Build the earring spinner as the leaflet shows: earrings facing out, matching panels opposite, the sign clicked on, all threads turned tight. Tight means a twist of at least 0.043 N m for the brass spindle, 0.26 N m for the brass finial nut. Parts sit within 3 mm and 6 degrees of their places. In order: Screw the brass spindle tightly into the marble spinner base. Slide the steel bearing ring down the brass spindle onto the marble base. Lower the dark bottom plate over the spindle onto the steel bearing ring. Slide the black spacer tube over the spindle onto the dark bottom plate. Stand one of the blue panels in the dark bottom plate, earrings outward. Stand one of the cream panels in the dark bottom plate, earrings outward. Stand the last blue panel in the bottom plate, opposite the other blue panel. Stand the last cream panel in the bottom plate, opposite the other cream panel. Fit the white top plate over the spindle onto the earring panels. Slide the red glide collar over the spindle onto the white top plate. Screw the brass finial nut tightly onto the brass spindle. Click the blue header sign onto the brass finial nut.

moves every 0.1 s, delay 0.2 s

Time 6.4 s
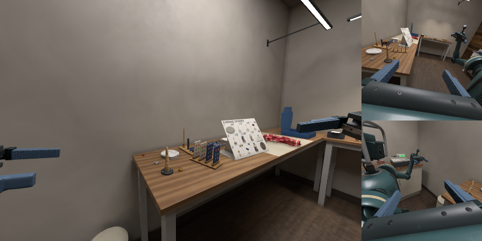C507 R561516299401515505501475597110e617582281 L433530309586514550550503413110e387593256 E486507

hold
R500498500 L500498500
R500493500e500493500 L500493500e500493500
R500486500e499486500 L500486500e500486499
R500480500e499481500 L500480500e500480499
R500476500e501476500 L500476500e499477501
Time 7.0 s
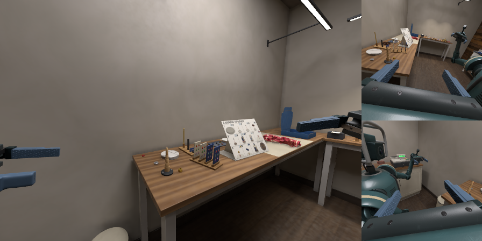C507 R561516299401515505501475597110e618583281 L433530309586514550550503413110e387594256 E486507

R500475500e503474499 L500475500e499476502
R500477500e501477499 L500478500e499478501
R500478500e501478500 L500478500e500478501
R500480500e499481500 L500480500e500480500
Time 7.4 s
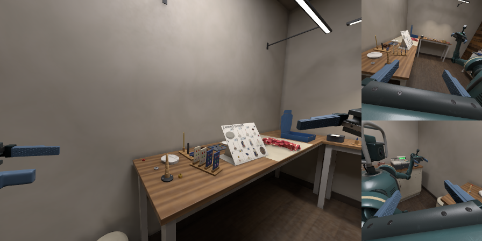C507 R561515299401515505501475597110e618582281 L433528309586514550550503413110e386593257 E486507

R500480500e500480500 L500479500e500480500
R500480500e500480500 L500480500e500480500
R500481500e500481500 L500481500e500481500
R500482500e499482500 L500482500e500482499
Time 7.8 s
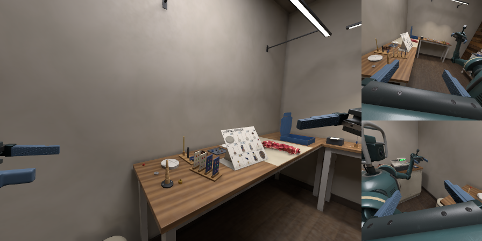C507 R561514299401515505501475597110e618581280 L433528309586514550550503413110e386593257 E486507

R500480500e500480500 L500480500e500480500
R500480500e500480500 L500480500e500480500
R500483500e498483501 L500483500e501483499
R500488500e496489501 L500488500e502487497
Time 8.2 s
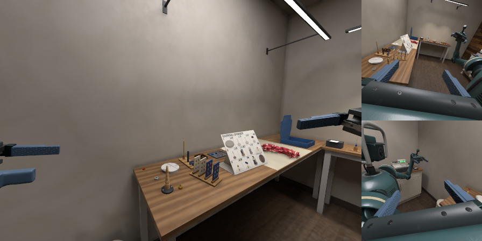C507 R561514299401515505501475597110e618581280 L433528309586514550550503413110e386593257 E486507

hold
hold
hold
hold
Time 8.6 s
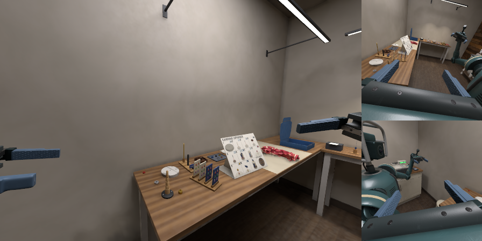C507 R561517299401515505501475597110e617582281 L433530309585514550550503413110e387593256 E486507

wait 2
B500499501
B501497504
B502494507
B503491510
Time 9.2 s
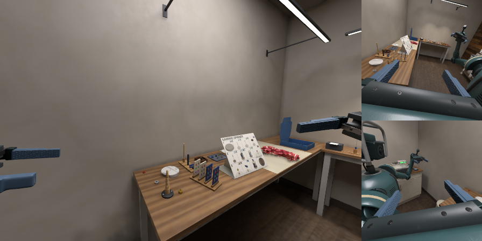C507 R561516299401515505501475597110e618582281 L433530309586514550550503413110e387593256 E486507

B504488513
B505486516
B506484519
B507482522
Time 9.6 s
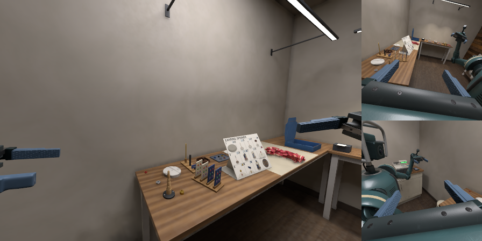C507 R561516299401515505501475597110e618582281 L433530309586514550550503413110e387593256 E486507

B507479525
B508477527
B509475529
B510473532
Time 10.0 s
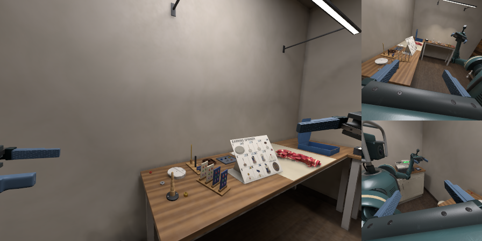C507 R561516299401515505501475597110e618582281 L433530309586514550550503413110e387593256 E486507

B511472534
B511470536
B512468538
B512467540
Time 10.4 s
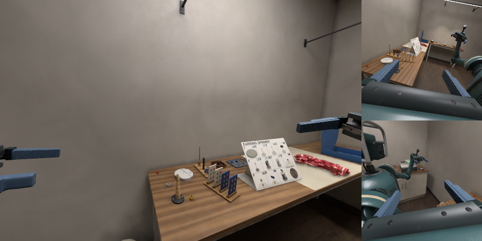C507 R561516299401515505501475597110e618582283 L433530309585514550550503414110e388593255 E486507

B513466541
B514464542
B514463543
B514462544
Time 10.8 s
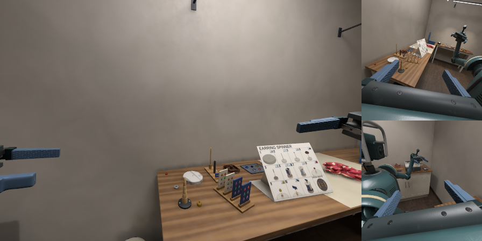C507 R561516299401515505501475597110e617582281 L433530309585514550550503414110e387593256 E486507

B514462545
B515462546
B515462546
B515461546
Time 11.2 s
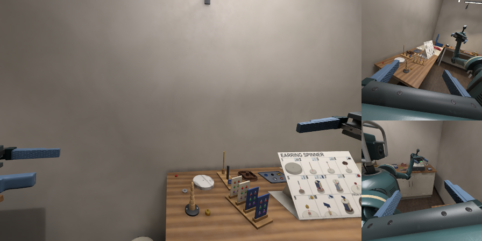C507 R561516299401515505501475597110e617582281 L433530309585514550550503414110e387593256 E486507

B515461547
B515461546
B514462545
B514462545
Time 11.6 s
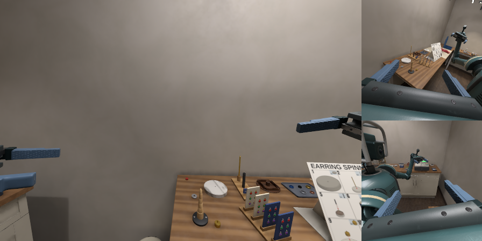C507 R561516299401515505501475597110e617582281 L433530309585514550550503414110e387593256 E486507

B514463545
B514464543
B513465541
B513466540
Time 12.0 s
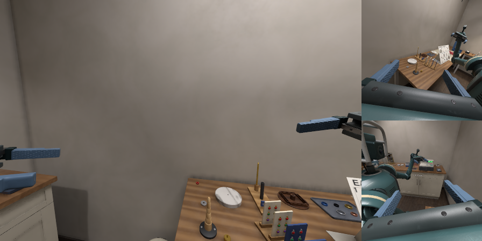C507 R561516299401515505501475597110e617582281 L433530309585514550550503414110e387593256 E486507

B512467539
B512469537
B511470535
B510472533
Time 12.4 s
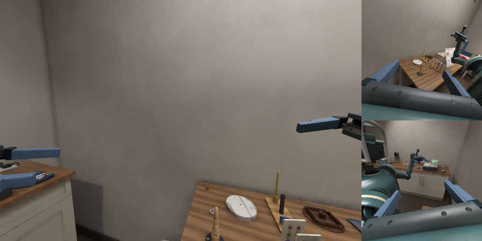C507 R561516299401515505501475597110e618582283 L433530309585514550550503414110e388593255 E486507

B509474531
B509476529
B508478526
B507481523
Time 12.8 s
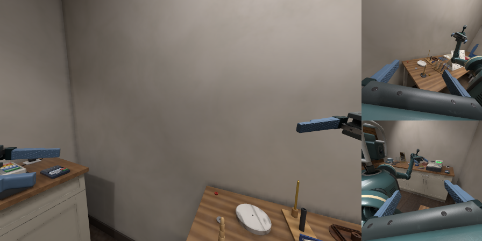C507 R561516299401515505501475597110e617582281 L433530309585514550550503414110e386593256 E486507

B506483520
B505485518
B504487515
B504490512
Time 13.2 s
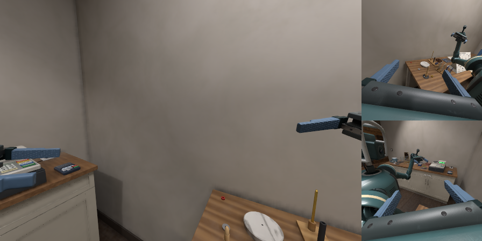C507 R561516299401515505501475597110e617582281 L433530309585514550550503413110e387593256 E486507

B503493509
B502495506
hold
hold
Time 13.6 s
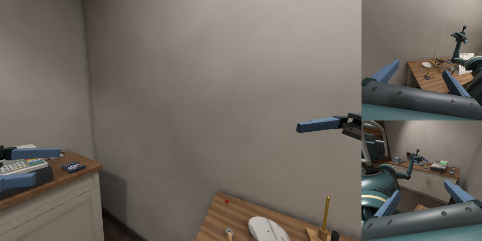C507 R561516299401515505501475597110e617582281 L433530309585514550550503413110e387593256 E486507

hold
hold
hold
hold
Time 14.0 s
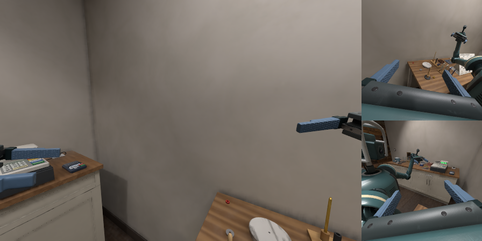C507 R561516299401515505501475597110e618582281 L433530309586514550550503413110e387593256 E486507

E488508
E462526
E428549
E399569
E384580
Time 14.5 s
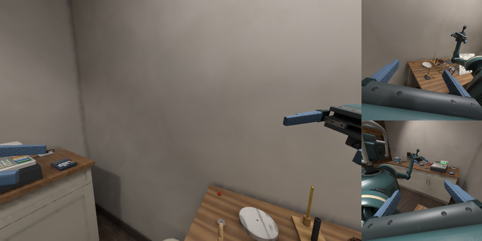C510 R555515304401515496492475596110e612581291 L426529303581514557557503418110e385592246 E481510

E387577
E408563
E443539
hold
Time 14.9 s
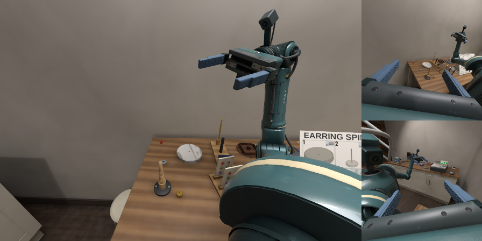C529 R512507321414515451448475582110e570573336 L399521260545514588589503454110e389584190 E454529

hold
hold
hold
hold
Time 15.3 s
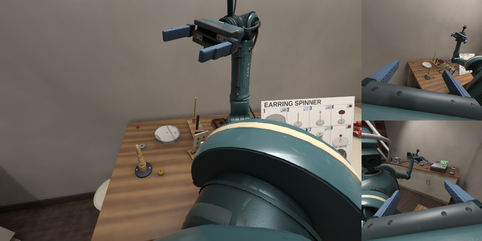C535 R499505322422515439437475574110e553571345 L395519246532514594594503467110e395582175 E446534

hold
R501503504501501498460
R502507510501502496460
R503514518502503492460
R504520526503505488460
R506524532504507485460
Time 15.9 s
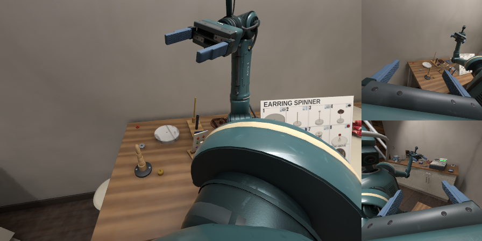C535 R499507325422519441438477575094e554570345 L395519245532514594595503467110e395582175 E445535

R507526536505507484460
R507527537505507484460e519485496
R508527537505508483500e524481494
R509527537505508483500e520481495
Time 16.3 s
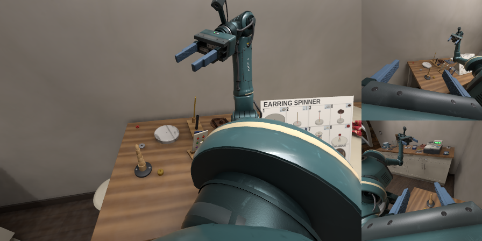C535 R502518340423540450441485579058e558567345 L395519245532514594595503467110e395582175 E445535

R508527537505508483500e514481497
R508527538505508483500e516479495
R510527538505508483500e517475494
R510526537505507483500e512474496
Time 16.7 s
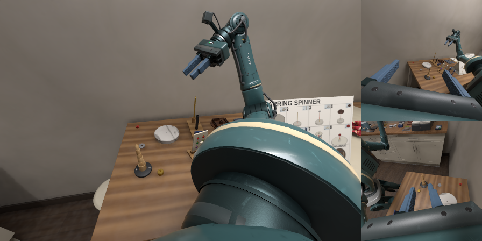C535 R505529356431562462448493585031e566559343 L395519245532514594595503467110e395582175 E445535

R510526537505507484500e505479499
R510526537505508484500e500482502
R511526537505508483500
R510525537505508483500
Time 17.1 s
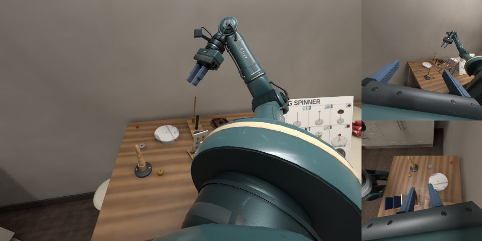C535 R509541373445579474456499590031e571549341 L395519245532514594595503467110e395582175 E445535

R510525538506508483500
R511525538506507483500
R511524537505507484500
R511524537505508484500
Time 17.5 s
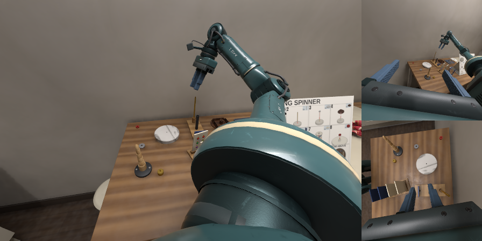C535 R513552389465593486467502594031e569541343 L395518245532514594595503467110e395582175 E445535

R511524537506508484500
R510521534505507485500
R509518529504506487500
R506513521504504491500
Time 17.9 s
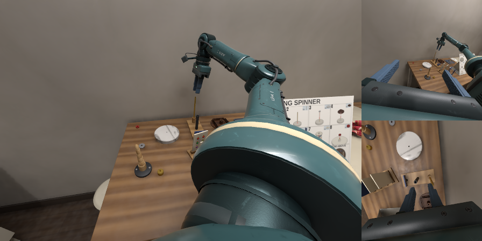C535 R518563407490599496480502598031e560529346 L395518245532514594595503468110e395582175 E445535

R504508513503503494500
R502503506
hold
hold
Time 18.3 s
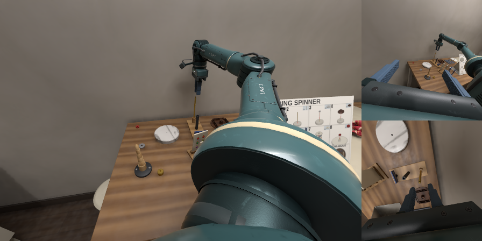C535 R520567413500600500484500599031e555526348 L395518245532514594595503468110e395582175 E445535

R499504500
R497508499
R495514497
R494517496
R496518497
